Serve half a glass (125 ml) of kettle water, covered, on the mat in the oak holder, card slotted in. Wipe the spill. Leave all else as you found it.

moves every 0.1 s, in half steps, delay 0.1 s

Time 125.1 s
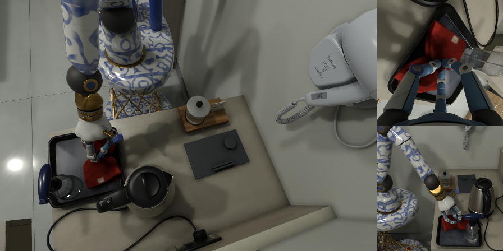C567 R453657284498586450411475462006t500494647i509507647m489510646e463543368

R508426503500500500500
R519434509500494500500
R531450516504484501500
R543468520506472503500
R554484523507466505500
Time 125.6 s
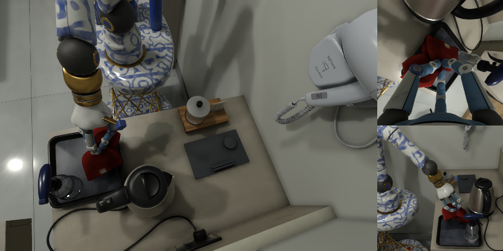C567 R458641287501587451414476454006t500494647i509507647m488510646e459540383

R562494528506464503500
R567500531508462503500
R567502533508460503500
R569502533508460503500
R567500531508464501500m533479471
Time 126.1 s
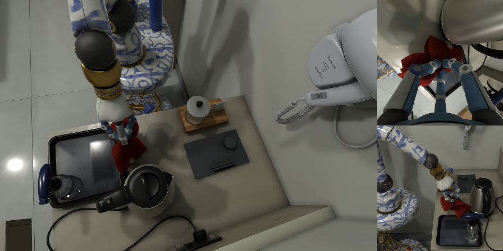C567 R477640295515591461438478424005t500494647i508507647m488509646e452540386

R562500528508466501500
R550502523508472501500
R532502516506480501500
R517498508502488500500
R506498503
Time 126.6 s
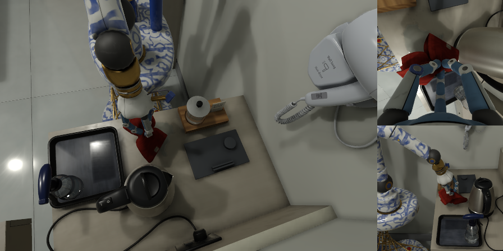C567 R488641300521593470456481412005t500494647i508507647m488508646e455540385

hold
hold
hold
hold
hold
